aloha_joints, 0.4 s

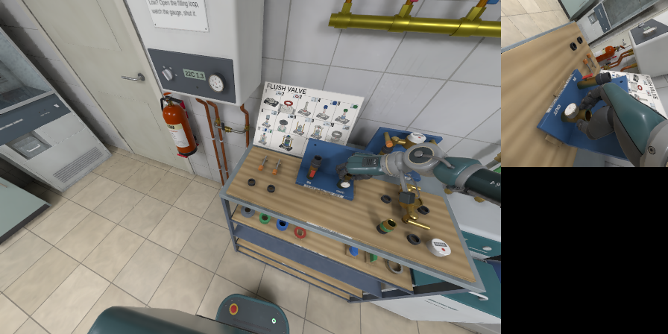R joints 103 65 -121 93 -52 36 98, 575 -257 959, 35 -5 -93, 17 98 1, 19, tips 13 31 123, 23 62 124, 5 68 125, -10 43 56, -22 41 51. Torso joints 729. Base. Camera 130 11 1447, 64 14 -75, 21 -98 0
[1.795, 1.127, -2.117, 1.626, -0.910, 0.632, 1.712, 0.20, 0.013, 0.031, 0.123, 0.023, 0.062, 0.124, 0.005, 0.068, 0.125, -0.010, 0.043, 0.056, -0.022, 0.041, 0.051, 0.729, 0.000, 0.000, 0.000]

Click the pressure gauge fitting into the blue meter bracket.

[1.810, 1.129, -2.120, 1.634, -0.921, 0.635, 1.729, 0.22, 0.013, 0.030, 0.123, 0.023, 0.063, 0.124, 0.005, 0.069, 0.125, -0.010, 0.044, 0.056, -0.021, 0.041, 0.052, 0.729, 0.000, 0.000, 0.000]
